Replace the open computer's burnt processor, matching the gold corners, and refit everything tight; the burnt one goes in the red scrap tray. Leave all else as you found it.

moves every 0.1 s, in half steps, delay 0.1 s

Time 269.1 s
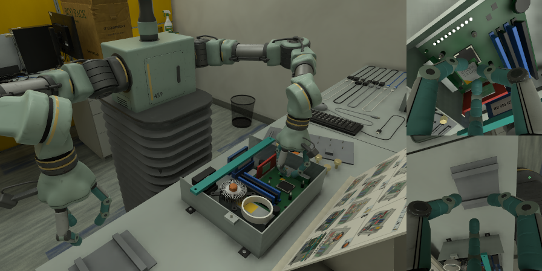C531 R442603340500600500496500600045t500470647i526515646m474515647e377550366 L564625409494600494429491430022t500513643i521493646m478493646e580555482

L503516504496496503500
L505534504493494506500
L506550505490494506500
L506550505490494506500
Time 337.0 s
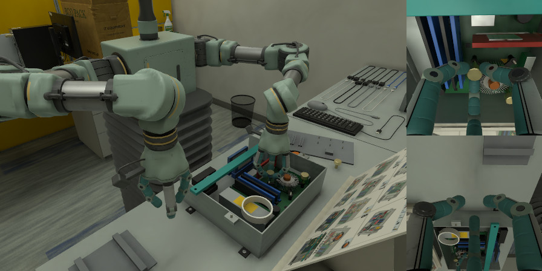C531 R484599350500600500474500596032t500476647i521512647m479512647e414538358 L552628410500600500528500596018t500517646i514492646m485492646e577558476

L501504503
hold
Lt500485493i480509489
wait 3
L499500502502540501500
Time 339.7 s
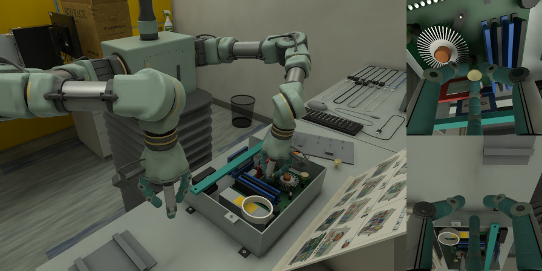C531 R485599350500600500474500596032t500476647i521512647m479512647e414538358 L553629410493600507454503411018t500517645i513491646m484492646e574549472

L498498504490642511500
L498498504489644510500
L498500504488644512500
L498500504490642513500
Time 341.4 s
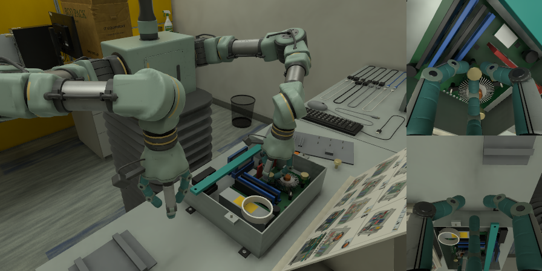C531 R484599350500600500474500596032t500476647i521512647m479512647e414538358 L553629410492599507460491591021t500519646i517492647m485490646e573547471

Lm498499500
Lt500501500
hold
L501496503500492500500i502498500m499499500
L501490503504452497500t500501500m498499500
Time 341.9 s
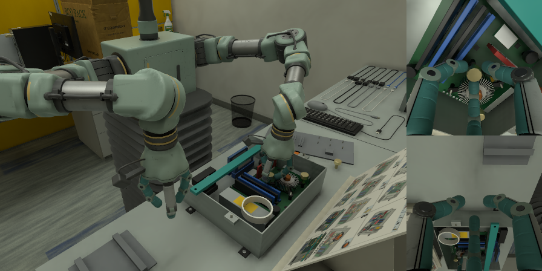C531 R485599350500600500474500596032t500476647i521512647m479512647e414538358 L553630410492599507460490591025t500521646i518491647m483489646e573547471

L501484503508406493500i502498500m498499501
L499482502510372489500
L499486502510360489500t500501500
L498490504511356490500i500499500m499500500
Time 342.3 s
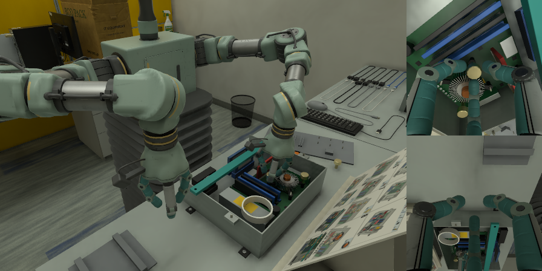C531 R485599350500600500474500596032t500476647i521512647m479512647e414538358 L553628410492599507424489565029t500522646i520489647m481488647e573546471

L500494504511354490500
L500498504511354490500
L501498503510354489500
L499498502510354489500
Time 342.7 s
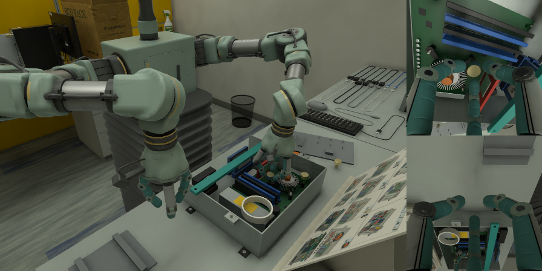C531 R485599350500600500474500596032t500476647i521512647m479512647e414538358 L553627410492599508402494484030t500523646i520488647m480488647e573547472

L498498504511354490500
L498498504511354490500
L500498504511356490500
L501498503510356489500
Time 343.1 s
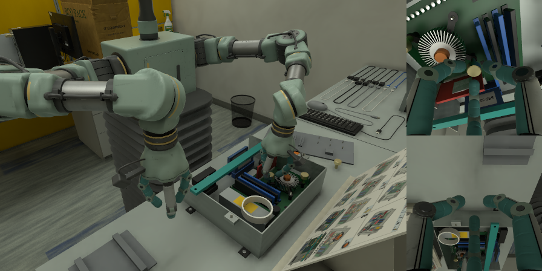C531 R485599350500600500474500596032t500476647i521512647m479512647e414538358 L553627410492599507449502414030t500523646i520488647m480488647e573548472

L499498502511354490500
L499496502511354490500
L499496502511354490500
L498498504511354490500
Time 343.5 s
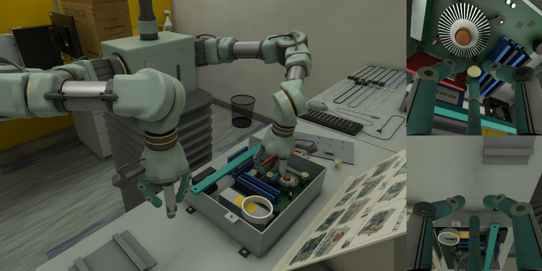C531 R485599350500600500474500596032t500476647i521512647m479512647e414538358 L553627410492599507533509406030t500523646i520488647m480488647e574550472

L498498504511354490500
L500498504511354490500
L501498503511356490500
L501498503511356490500
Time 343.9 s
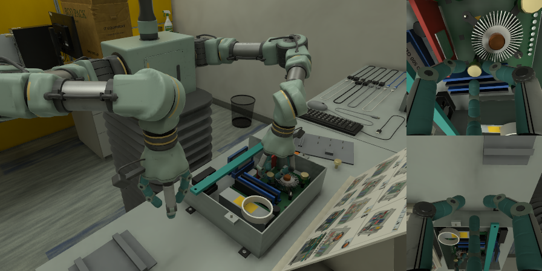C531 R485599350500600500474500596032t500476647i521512647m479512647e414538358 L553627410492599507589510455030t500523646i520488647m480488647e575552473

L500498504511354490500
L498500504511354490500
L498502504511354490500
L499508502511354490500
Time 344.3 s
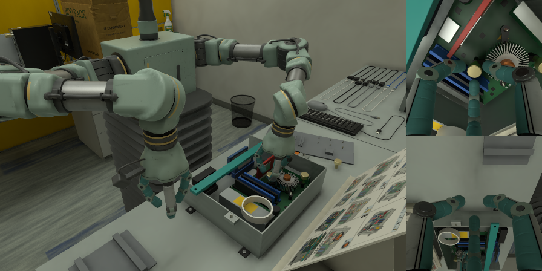C531 R485599350500600500474500596032t500476647i521512647m479512647e414538358 L553627410492599507587504549030t500523646i520488647m480488647e575554473

L501510503511362490500
L501508503508402493500
hold
hold
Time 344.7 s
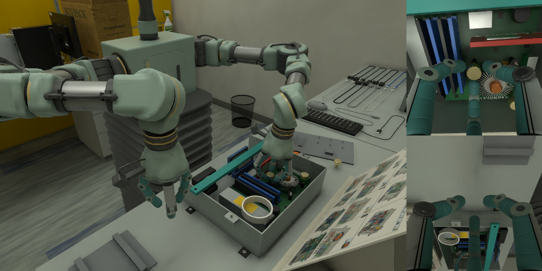C531 R485599350500600500474500596032t500476647i521512647m479512647e414538358 L553629410492599507526495596030t500523646i520488647m480488647e576558473

hold
hold
L498498504500500500500t500496500i496502500m504502500
Li496503500m504503500
Lt500496500i496503500m504503500
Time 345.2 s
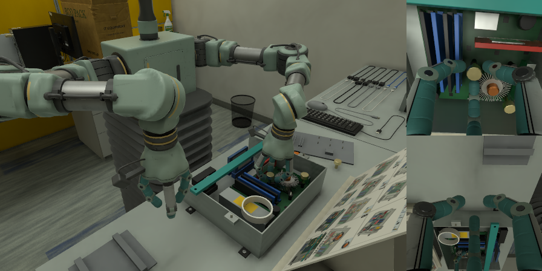C531 R484599350500600500474500596032t500476647i521512647m479512647e414538358 L553629410492599507519495598029t500522646i519489647m480488647e576558473

Lt500496500i495503500m504503500
Lt500498500i498501500m505503500
Lt500495498i493504496m507504496
Lt500489494i485508491m515508491
Lt500484492i479512487m520511487
